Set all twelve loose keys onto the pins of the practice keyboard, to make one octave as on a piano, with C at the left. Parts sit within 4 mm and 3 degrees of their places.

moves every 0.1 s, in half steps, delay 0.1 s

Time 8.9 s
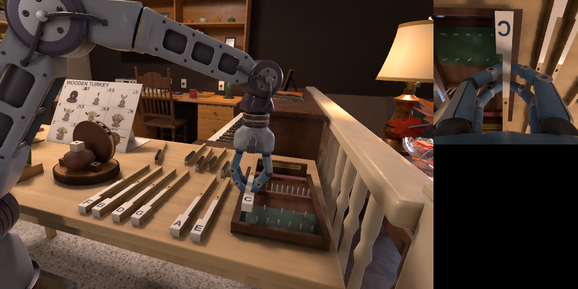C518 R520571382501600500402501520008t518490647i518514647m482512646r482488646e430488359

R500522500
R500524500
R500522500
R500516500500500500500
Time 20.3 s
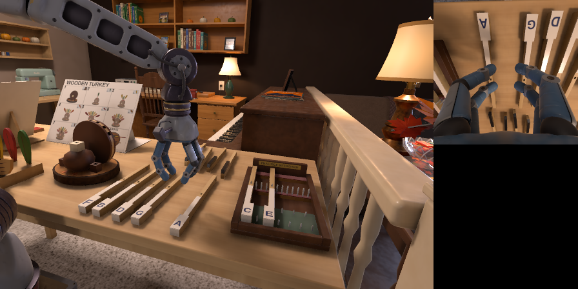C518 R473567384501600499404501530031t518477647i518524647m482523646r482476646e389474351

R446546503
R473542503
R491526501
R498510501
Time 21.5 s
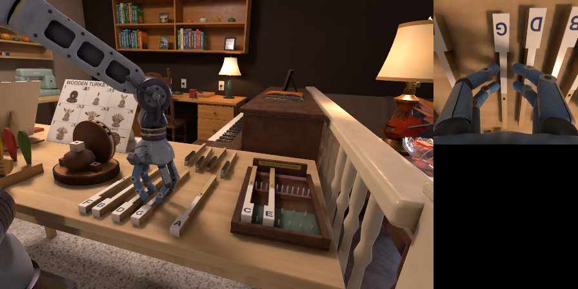C518 R461582386500600500405500530020t518483647i518519647m482520646r482481646e385474350

Rt500506500i500495500m500496500r500505500
Rt500506500i500495500m500496500r500505500
Rt500501499i500499499m500496500r500505500
Rt500500499i500499499m500496500r500502500
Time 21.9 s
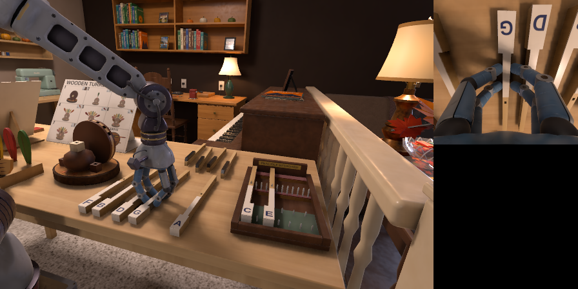C518 R461584386500600500405500530010t518489647i518515647m482515646r482486647e386474351

Rm500496500r500500499
Rt500506498i500492497m500496498r500506497
Rt500511496i500486495m500490495r500513494
Rt500514495i500482493m500485493r500518493
R500498500r500517493
R500482500
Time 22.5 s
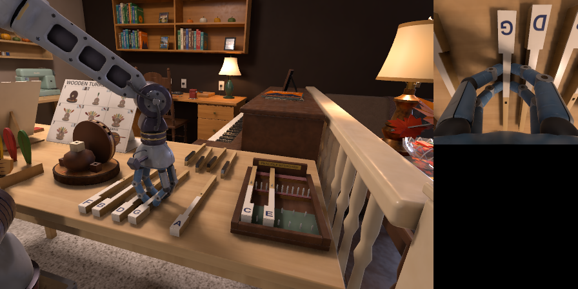C518 R461584386500600500405500530007t518491646i518514646m482513646r482489646e386474350

R502460499i500482492
R506432499m500484493
R516414499
R542416495
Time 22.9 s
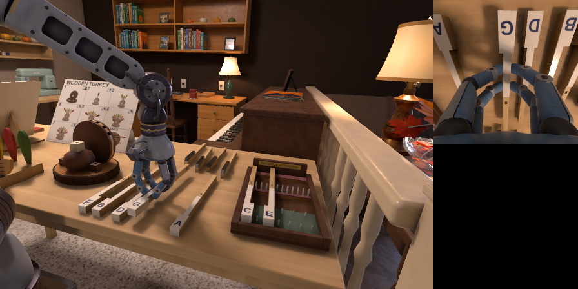C518 R461577385500600500405500530007t518491647i518514647m482513646r482489646e383474349

R571432493501498502500
R595460490501496502500
R606482488500496500500
R612498487499496498500
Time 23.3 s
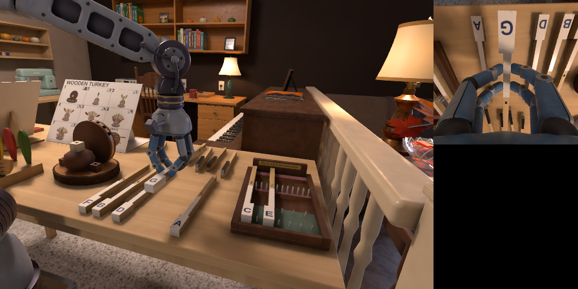C518 R474562384500600500404499529007t518491647i518514646m482513646r482489646e389474351

R612500487499496498500
R612500487500496500500
R610500488502496499500
R610500488501496497500
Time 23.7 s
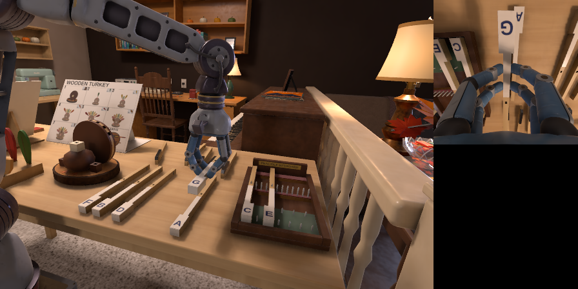C518 R497562381499600500404499527007t518491647i518514646m482513646r482489646e409479356

R610500488499496498500
R612500487
R612502487502496499500
R607506487
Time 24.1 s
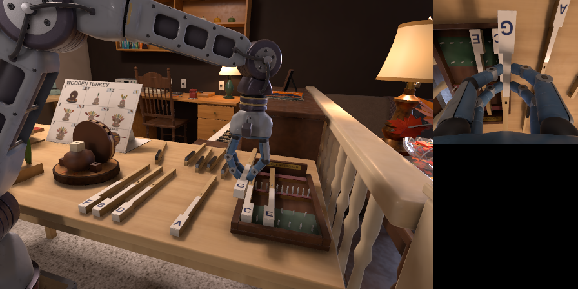C518 R520562379499600500403499524007t518491647i518514646m482513646r482489646e429487358

R599514488
R573522492499498498500
R546528495
R522518498
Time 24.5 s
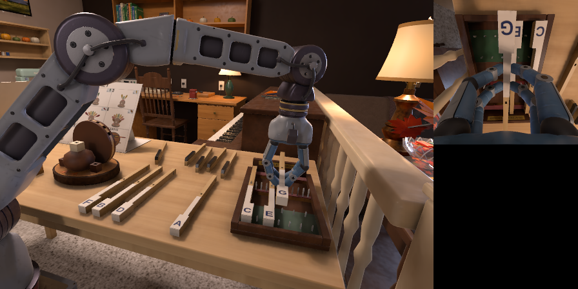C518 R540565377499600500403499522007t518491647i518514646m482513646r482489646e447500359

hold
R500500500
hold
R500502500
